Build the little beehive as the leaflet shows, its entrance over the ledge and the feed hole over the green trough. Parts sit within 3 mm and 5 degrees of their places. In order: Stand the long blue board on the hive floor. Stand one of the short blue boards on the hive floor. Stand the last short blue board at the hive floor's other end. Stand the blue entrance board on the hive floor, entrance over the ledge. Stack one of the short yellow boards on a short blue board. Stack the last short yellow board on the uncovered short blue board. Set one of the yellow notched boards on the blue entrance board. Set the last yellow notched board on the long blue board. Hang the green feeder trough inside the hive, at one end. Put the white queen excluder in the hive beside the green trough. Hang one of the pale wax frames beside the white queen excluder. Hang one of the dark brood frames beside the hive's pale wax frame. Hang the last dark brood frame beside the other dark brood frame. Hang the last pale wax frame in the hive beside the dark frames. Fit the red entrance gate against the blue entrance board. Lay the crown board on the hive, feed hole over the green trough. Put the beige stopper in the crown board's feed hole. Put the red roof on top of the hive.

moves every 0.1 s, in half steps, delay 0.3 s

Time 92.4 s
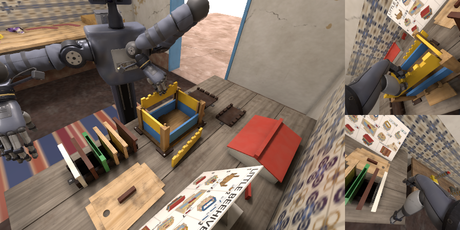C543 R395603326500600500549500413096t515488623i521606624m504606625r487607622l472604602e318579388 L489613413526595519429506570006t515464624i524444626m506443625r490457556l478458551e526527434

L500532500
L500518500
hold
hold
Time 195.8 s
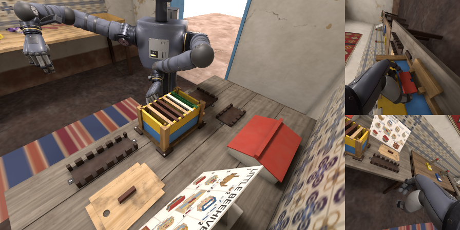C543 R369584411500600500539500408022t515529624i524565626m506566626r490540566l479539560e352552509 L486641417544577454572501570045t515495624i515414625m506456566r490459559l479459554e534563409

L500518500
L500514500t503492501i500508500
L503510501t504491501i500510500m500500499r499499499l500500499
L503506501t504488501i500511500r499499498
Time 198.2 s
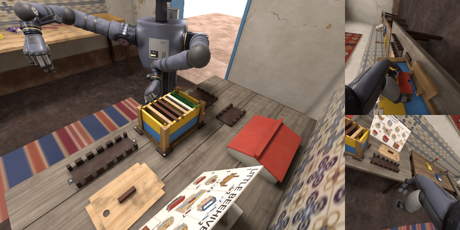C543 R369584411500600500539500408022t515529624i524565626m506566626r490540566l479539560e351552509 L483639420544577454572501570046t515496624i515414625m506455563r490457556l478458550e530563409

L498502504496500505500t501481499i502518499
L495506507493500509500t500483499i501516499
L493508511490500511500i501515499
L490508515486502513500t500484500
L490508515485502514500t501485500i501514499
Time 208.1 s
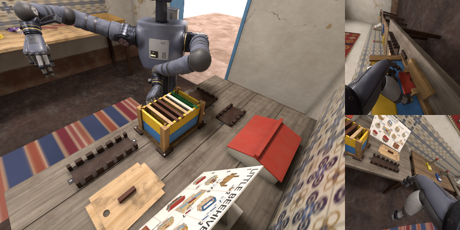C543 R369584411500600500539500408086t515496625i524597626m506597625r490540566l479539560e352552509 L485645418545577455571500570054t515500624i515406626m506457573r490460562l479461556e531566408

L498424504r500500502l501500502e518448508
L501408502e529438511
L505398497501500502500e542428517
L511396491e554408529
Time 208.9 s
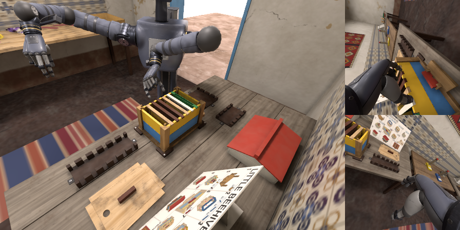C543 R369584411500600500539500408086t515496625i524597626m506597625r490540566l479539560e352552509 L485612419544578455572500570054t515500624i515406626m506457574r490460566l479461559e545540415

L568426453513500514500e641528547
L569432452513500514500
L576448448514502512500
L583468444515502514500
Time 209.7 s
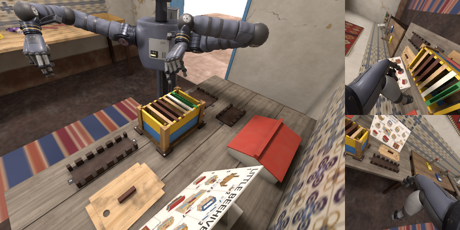C543 R369584411500600500539500408086t515496625i524597626m506597625r490540566l479539560e352552509 L514584400526592472572500569054t515500624i515406626m506457574r490460566l479461560e601553438

L589498438516502516500
L590500440516502516500e524522532
L588500441516500516500e515512521
L583498444515500514500e504504507
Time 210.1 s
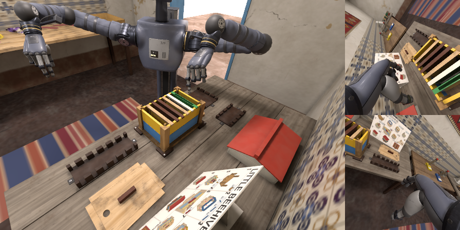C543 R369584411500600500539500408086t515496625i524597626m506597625r490540566l479539560e352552509 L534584387514598485572500569054t515500624i515406626m506457574r490460566l479461560e611563448

L564500455512500512500e500502500
L539500472507500508500e499502498
L518500487e499500498
L505500497e499500498
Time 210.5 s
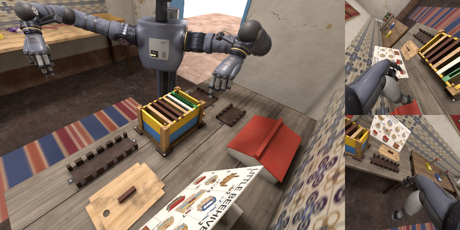C543 R370584411500600500539500408086t515496625i524597626m506597625r490540566l479539560e352552509 L552584375502600498573500569054t515500624i515406626m506457574r490460566l479461560e613564451

Le500500500
hold
hold
B502500505
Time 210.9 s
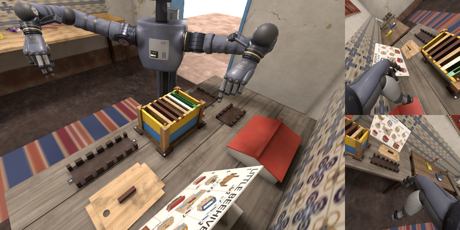C543 R369584411500600500539500408086t515496625i524597626m506597625r490540566l479539560e352552509 L556584372500600500573501568054t515500624i515406626m506457574r490460566l479461560e613565450

B508500517
L502500499 B515500535
R503502494 B522501551
R504502491 L506504495 B526501561
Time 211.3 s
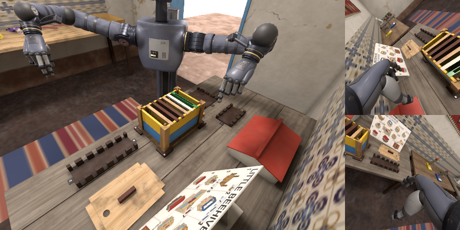C543 R370584410500600500540500408086t515496625i524597626m506597625r490540566l479539560e351552505 L557584373500600499572500569054t515500624i515406626m506457574r490460566l479461560e614564452

B527502562
B526501558
B522501547
L497498503 B515501533
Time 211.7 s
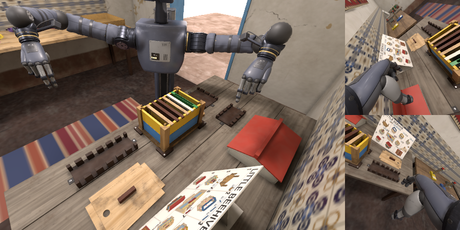C543 R388584381500600500554500416086t515496625i524597626m506597625r490540566l479539560e355552471 L578584375500600500560500580054t515500624i515406626m506457574r490460566l479461560e622565464

B506500516
R496498507 L495498503
hold
hold
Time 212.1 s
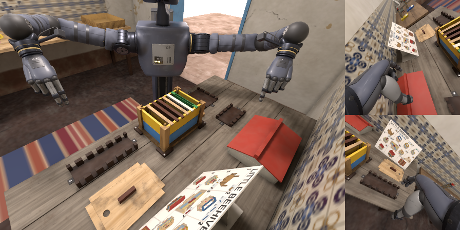C543 R406585360499600501565501424086t515496625i524597626m506597625r490540566l479539560e360552449 L596584379500600500549500587054t515500624i515406626m506457574r490460566l479461560e626565472

hold
hold
L502500500
hold
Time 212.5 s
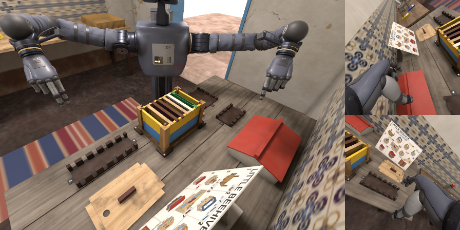C543 R405584362500600500564500424086t515496625i524597626m506597625r490540566l479539560e359552451 L594584380500600499550501587054t515500624i515406626m506457574r490460566l479461560e626565471

hold
hold
hold
hold
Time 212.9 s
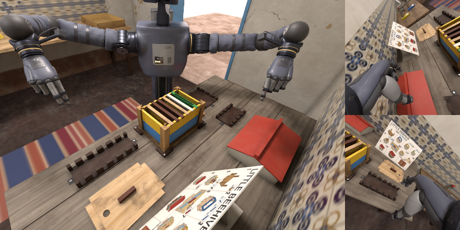C543 R405584362500600500565500424086t515496625i524597626m506597625r490540566l479539560e359552451 L595584380500600499549500587054t515500624i515406626m506457574r490460566l479461560e626565471

R494498501500502500500
R486498503501506498500
R481498505501510496500
R477498506501512494500
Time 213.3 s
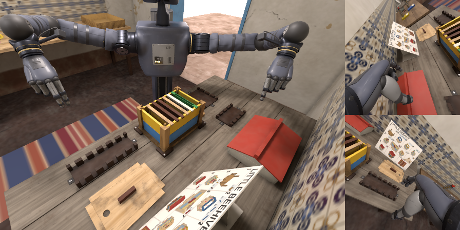C543 R405584362500600500564500424086t515496625i524597626m506597625r490540566l479539560e359552451 L595584379500600500549500587054t515500624i515406626m506457574r490460566l479461560e626565471

R471498507503514493500e492506518
R465496508504516491500e492504520
R461498509504520489500e489512525
R460502512503522487500e488520527
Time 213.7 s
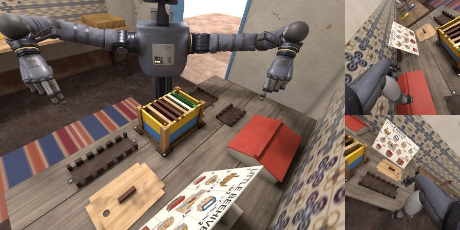C543 R401584363503600501558499419086t515496625i524597626m506597625r490540566l479539560e357554454 L595584379500600500549500587054t515500624i515406626m506457574r490460566l479461560e626564471

R458502512505524485500e488524527
R456506513507524484500e489530523
R458510514508524482500e489534523
R464514513507526478500e489538523
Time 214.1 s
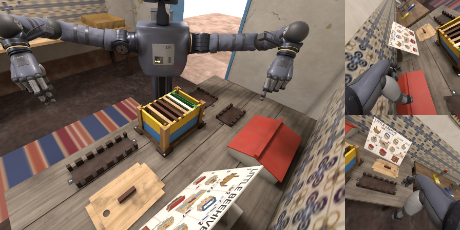C543 R392584365513599502545496411086t515496625i524597626m506597625r490540566l479539560e355558460 L595584380500600500549500587054t515500624i515406626m506457574r490460566l479461560e626565471

R469516509509526475500e492542516
R475520508510524473500e494546510
R482526504510522473500e496552507
R491526498512520471500e498552500 Le500498500
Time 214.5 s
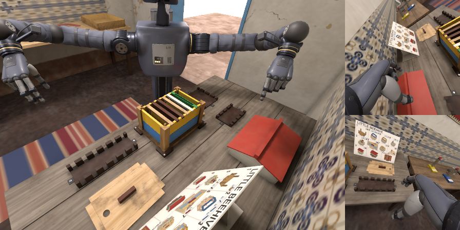C543 R384586368530595504525496403086t515496625i524597626m506597625r490540566l479539560e353567464 L595584379500600499549500587054t515500624i515406626m506457574r490460566l479461560e626565471

R503528493513518470500e502554491
R516528488513516468500e505552485
R529528483515512470500e509552475
R540522476515508470500e513550466
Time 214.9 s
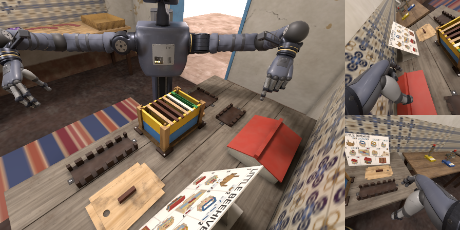C543 R382591368551586505509501400086t515496625i524597626m506597625r490540566l479539560e352579464 L595584380500600500549500587054t515500624i515406626m506457574r490460566l479461560e626565471

R553514471514506472500
R563512469517504475500
R573506468516498480500
R579502469516492488500e531528433
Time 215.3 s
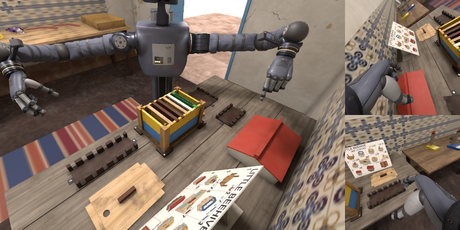C543 R390596364570571509502511401086t515496625i524597626m506597625r490540566l479539560e355590457 L595584380500600500549500587054t515500624i515406626m506457574r490460566l479461560e626565471

R583500470516490498500e535516430
R586498474514490509500e538506427
R587498475514494517500e540496427
R580496475514496525500e543486428
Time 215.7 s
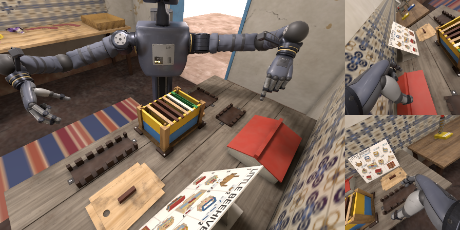C543 R407597358577560520507523403086t515496625i524597626m506597625r490540566l479539560e362597442 L595584379500600499549500587054t515500624i515406626m506457574r490460566l479461560e626565471

R576490476511500530500e544478432
R571484477505504532500e543466437
R563478479504508534500e542458443
R553476479502514534500e539452450
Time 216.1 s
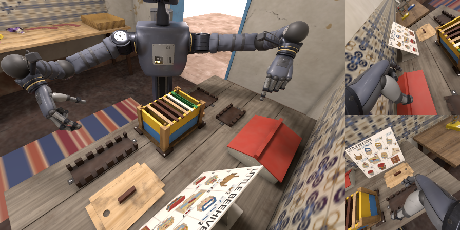C543 R425597352567568530506535407086t515496625i524597626m506597625r490540566l479539560e372594426 L595584380500600500549500587054t515500624i515406626m506457574r490460566l479461560e626565471

R540476476498522535500e535450459
R525478476495532532500e526450471
R511480475492538529500e518450481
R500480475489538525500e515454486
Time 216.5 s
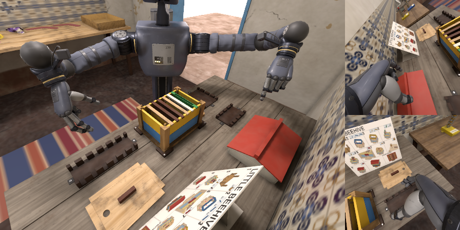C543 R437593347549583527489537408086t515496625i524597626m506597625r490540566l479539560e380583415 L595584380500600499549500587054t515500624i515406626m506457574r490460566l479461560e626565471

R497478478485536522500e514458490 Le500496502
R493478479484532520500e511462493
R492478481485528516500e509468496
R492478483484526512500e509470496
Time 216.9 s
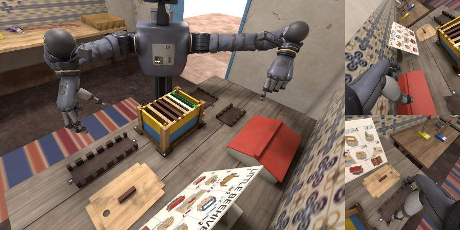C543 R439588341536593509457526414086t515496625i524597626m506597625r490540566l479539560e384573411 L595584379500600499549500587054t515500624i515406626m506457574r490460566l479461560e626564471

R491478488484522512500e508470498
R491480490488518509500e504474501
R494484493489514507500e506482499
R497488495491510504500e504488499
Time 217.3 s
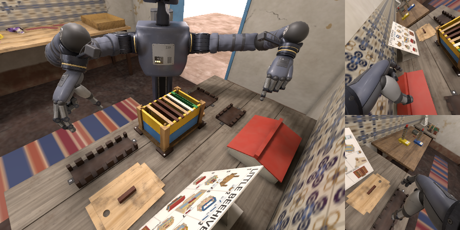C543 R436584336525597491437509423086t515496625i524597626m506597625r490540566l479539560e386566411 L595584379500600500549500587054t515500624i515406626m506457574r490460566l479461560e626564471

R497494497495506503500
hold
hold
hold
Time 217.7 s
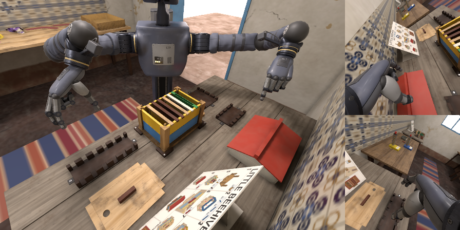C543 R435580334519597482429501429086t515496625i524597626m506597625r490540566l479539560e387563411 L595584380500600499549500587054t515500624i515406626m506457574r490460566l479461560e626564471

Ri499501500m500498500
Rt501498500i497503500m499481496
Rt501495499i494506499m499456478
Rt500493499i493506498m500454460
Ri495504498m501471458
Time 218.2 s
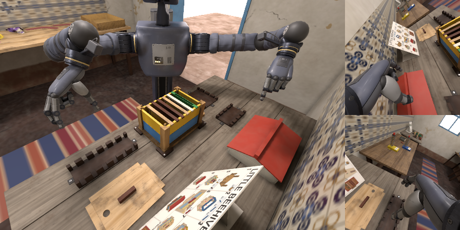C543 R435580334518597481429500430085t515495625i523599626m506591624r490540566l479539560e387563411 L595584380500600499549500587054t515500624i515406626m506457574r490460566l479461560e626564471

Rt500497499m501490474
hold
Rm500499496
Rm500500498
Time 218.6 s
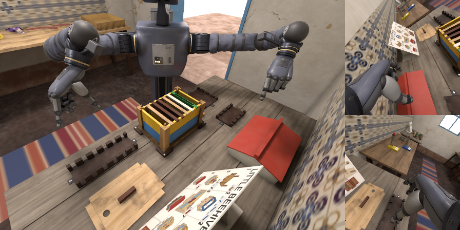C543 R435580334518597481429500430069t515489623i516601625m506544578r490540566l479539560e387563411 L595584380500600499549500587054t515500624i515406626m506457574r490460566l479461560e626564471

hold
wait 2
R507508494t500506501i499499500
R516518488t500508502i499498500
R529540475t500511503i500494502m500500498r500500498l500500498
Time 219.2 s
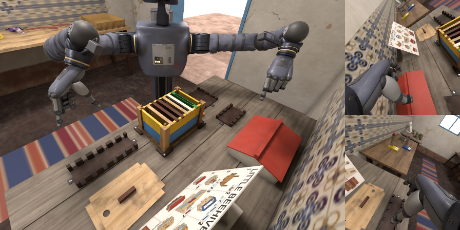C543 R435580334518597481429500430069t515488623i516601625m506544574r490540566l479539560e387563411 L595584380500600499549500587054t515500624i515406626m506457574r490460566l479461560e626564471

R542560459t500503501i500502500m500500499r499500500l501500500
R551568453t500505501i500501500r500500499l500500499
R553570453t500509501i500495501m500500497r500501498l500501498
R553570455t500512501i500491502r500500497l501500497e551522474
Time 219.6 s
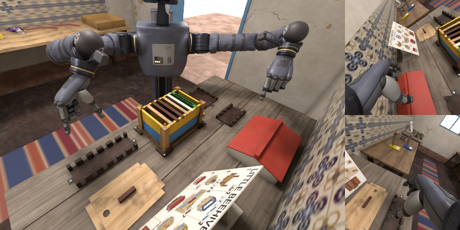C543 R441589328518597482429500430057t515498625i515596627m506544573r490540565l479539559e392566407 L595584380500600499549500587054t515500624i515406626m506457574r490460566l479461560e626564471

R551568455500500500500m500500497r500500497l501501497
R551568453m500500497r500500497
R551572453t500489498i500510497m500500504r500500504l500499503
R546574458t500493499i500509498m500500504r500500504l500499503
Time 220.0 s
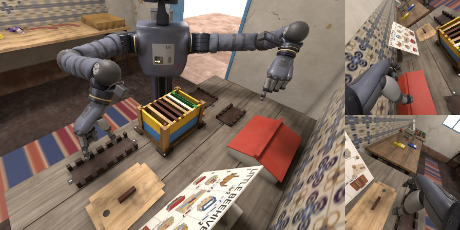C543 R452604318518597482429500430043t515508626i515588628m506544570r490540562l479540556e404572400 L595584379500600499549500587054t515500624i515406626m506457574r490460566l479461560e626564471

R537580467t500490498i500510497m500500504r500500504l500499503
R524588480t500498500r500500501l500500501
R510594491t500505501i500501500m500500499r500500499l500500499e518540500
R501590498t500512501i500494501m500500497r500500497l501500497e509538502
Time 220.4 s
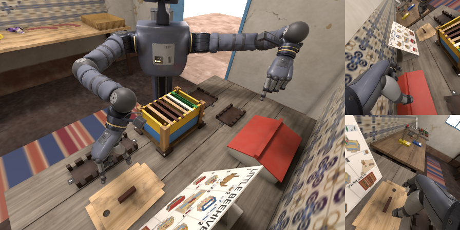C543 R463621309518597482429501430052t515501625i515592627m506544573r490540565l479539559e418580396 L595584379500600500549500587054t515500624i515406626m506457574r490460566l479461560e626564471

R500578500m500500497r500500497e509538502
R500554500m500500497r500500497l501501497e507526503
R500528500t500488499i500510498m500500503r500500503l500500503
R500510500i500509497r500500502l500500502
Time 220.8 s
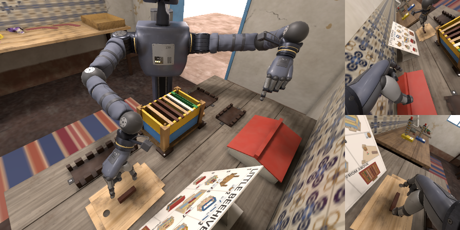C543 R464640308518597482429500430042t515509626i515589628m506544571r490540563l479539557e422588397 L595584379500600500549500587054t515500624i515406626m506457574r490460566l479461560e626564471

R499502502t500489499i500507498r500500502
Rr500500501l500500501
hold
hold
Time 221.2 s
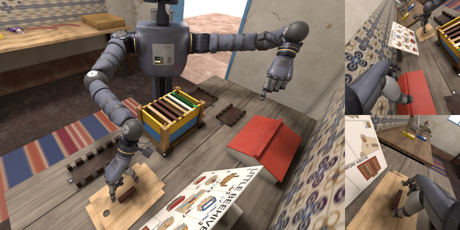C543 R464644308518597482429500430057t515498625i515596626m506544574r490540565l479539558e422590397 L595584380500600499549500587054t515500624i515406626m506457574r490460566l479461560e626564471

Rl500500501
R500502500
R500504500
R500512500
R500522500
R500530498
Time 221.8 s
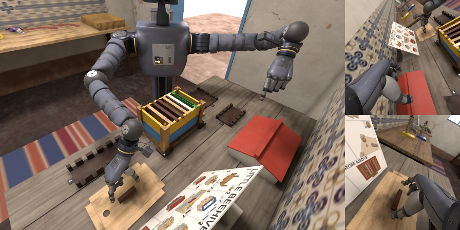C543 R464645308518597482429500430059t515497625i515598626m506544574r490540566l479539560e422590397 L595584380500600500549500587054t515500624i515406626m506457574r490460566l479461560e626564471

R500532498
R500526500
R500516500
hold
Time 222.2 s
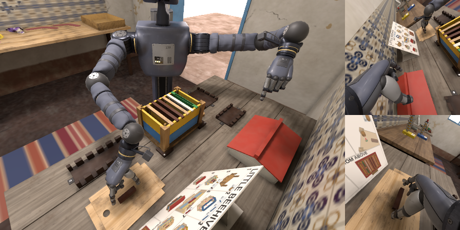C543 R464651307518597482429500430059t515497625i515598626m506544574r490540566l479539560e424593397 L595584379500600499549500587054t515500624i515406626m506457574r490460566l479461560e626564471

hold
Rt500502500i500497500
Rt500510500i500489500
Ri500489500
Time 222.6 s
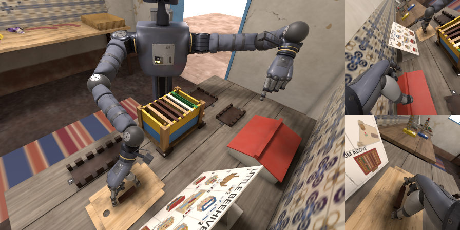C543 R464653307518597482429500430059t515497625i515597626m506544574r490540566l479539560e424595398 L595584380500600499549500587054t515500624i515406626m506457574r490460566l479461560e626564471

Rt500509499i500492499
Rt499500500i500499500
Rt500507500i500492500m500500498r500501498l500500498
Rt501515500i501484500m500500497r500500497l501500497
Rt501516500i501484500m500500497r500500497
Rt501520499i501481499m500500497r500500497l501501497
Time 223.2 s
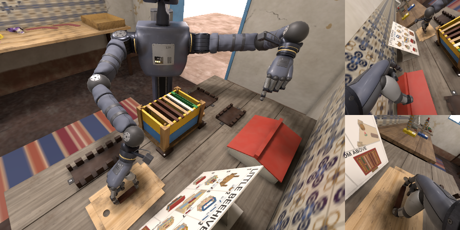C543 R464653307518597482429500430046t515505625i515588625m506544574r490540566l479539560e424595398 L595584379500600500549500587054t515500624i515406626m506457574r490460566l479461560e626564471

R500490500m500500497r500500497
R500476502i501481498m500500497r500500497l500500498
R501444504500496498500m500500497r500500497l500500498
R504414509500490498500e467458498
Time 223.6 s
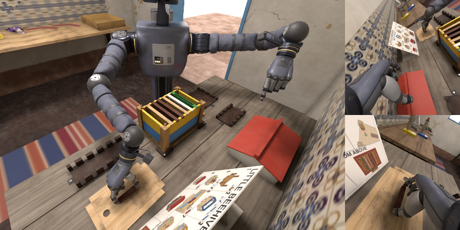C543 R464653307518597482429500430043t515506625i515586626m506544570r490540562l479540556e424594398 L595584379500600500549500587054t515500624i515406626m506457574r490460566l479461560e626564471

R507400519500480500500m500500497r500501498l500501498e455448500
R511398528500472502500e453452503
R514398532500468500500m500500497r499501498l500501498e452456507
R514402534500466500500e459460508
